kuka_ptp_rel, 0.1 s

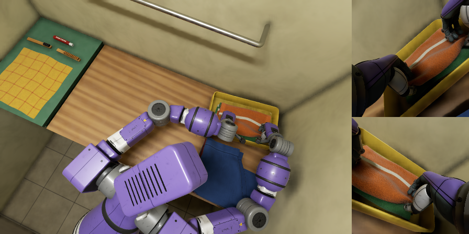R joints 114 44 -60 67 73 -69 0, 704 -278 57, 0 0 -100, 95 32 0, 29, tips 15 25 125, 21 69 125, 4 68 126, -13 67 122. L joints 127 -4 -85 69 52 -92 85, 626 -108 58, 0 0 -100, -97 -25 0, 29, tips 15 -25 124, 21 -68 125, 4 -68 125, -13 -67 122. Torso joints 256. Base. Camera 209 -57 987, 29 17 -94, 64 -77 5

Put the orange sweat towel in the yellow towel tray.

R: PTP_REL {A1 0.11, A2 -0.02, A3 0.03, A4 -0.02, A5 0.01, A6 -0.13, A7 -0.01}
R: GRIP(26.9)
L: PTP_REL {A1 0.08, A2 0.03, A3 0.09, A4 0.00, A5 0.05, A6 -0.07, A7 -0.08}
L: GRIP(24.2)
L: SET_thumb({thumb_x 0.0, thumb_y -4.1, thumb_z -0.1})
L: SET_ring({ring_x 0.1, ring_y 3.4, ring_z -0.1})
